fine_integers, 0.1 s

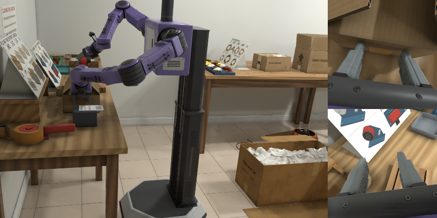R 460 -369 232, 54 -67 -50, -76 -65 6, 52. L 473 16 82, -2 -64 -77, -100 2 0, 61. Base. Camera 486 1670 589, -25 -92 -31, -97 24 6
46010,-36895,23222,21866,-9551,12134,5159,47294,1636,8185,17954,-18357,6479,6145,0,0,0

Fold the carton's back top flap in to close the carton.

45664,-37441,23513,20551,-10700,12758,5159,47254,243,8777,17960,-18363,6494,6145,4,0,0
